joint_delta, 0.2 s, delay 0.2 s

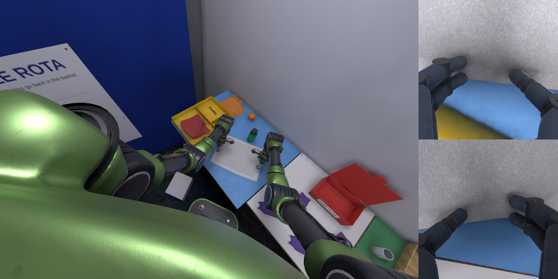R joints -9 24 55 5 -114 9, 544 -141 31, 9 0 -100, 100 0 9, 50, tips 0 -34 145, 12 33 147, -12 33 146. L joints -8 25 54 5 -113 9, 548 145 31, 9 0 -100, -100 0 -9, 50, tips 0 34 146, 12 -33 146, -12 -33 147. Torso joints 725. Base. Camera 95 28 933, 45 21 -87, 42 -91 0

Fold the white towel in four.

R503555379504524492501t500500500i500500500m500500500 L503553383504525492501t500500500i500500500m500500500 B500500500
